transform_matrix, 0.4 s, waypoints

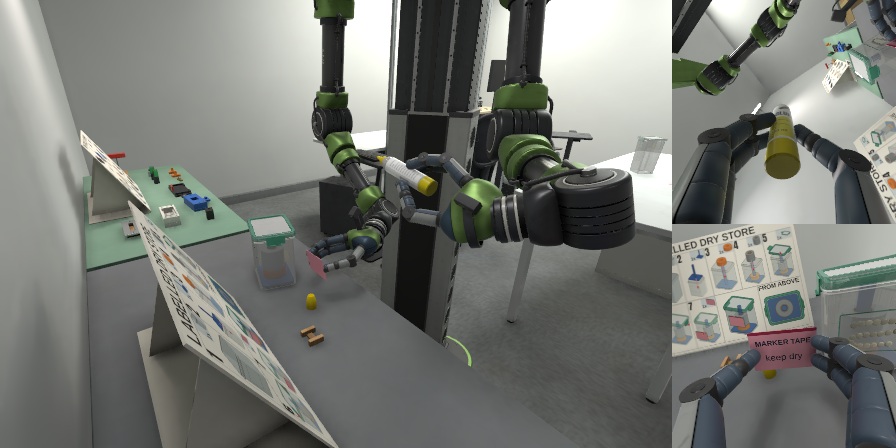R 426 -62 79, 87 -45 -19, -48 -87 -11, 54, tips 0 -35 146, 12 37 146, -12 37 147. L 479 145 311, -37 -91 21, 54 -39 -75, 16, tips 0 17 144, 12 -17 146, -12 -15 146. Base. Camera 989 316 457, -79 -48 -39, -51 86 -1
right matrix: 0.120 -0.477 0.871 0.426 -0.184 -0.872 -0.453 -0.062 0.976 -0.106 -0.192 0.079; gripper: 0.054; thumb: 0.000 -0.035 0.146; index: 0.012 0.037 0.146; middle: -0.012 0.037 0.147
left matrix: -0.758 0.538 -0.369 0.479 0.163 -0.391 -0.906 0.145 -0.632 -0.746 0.209 0.311; gripper: 0.016; thumb: 0.000 0.017 0.144; index: 0.012 -0.017 0.146; middle: -0.012 -0.015 0.146
base: 0.000 0.000 0.000

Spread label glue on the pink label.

right matrix: 0.004 -0.623 0.782 0.358 -0.015 -0.782 -0.623 -0.128 1.000 -0.009 -0.012 0.068; gripper: 0.050; thumb: 0.000 -0.032 0.145; index: 0.012 0.034 0.147; middle: -0.012 0.035 0.147
left matrix: -0.758 0.538 -0.368 0.479 0.162 -0.392 -0.906 0.145 -0.632 -0.746 0.210 0.311; gripper: 0.001; thumb: 0.000 -0.002 0.136; index: 0.012 0.002 0.137; middle: -0.012 -0.001 0.140
